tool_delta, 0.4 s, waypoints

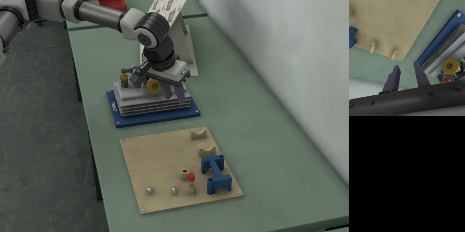R -4 707 1173, 23 94 24, -80 4 60, 32. Base. Camera 1695, 0 55 84, 100 1 0

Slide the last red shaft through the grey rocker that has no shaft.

R576432502538494562500 B500500500
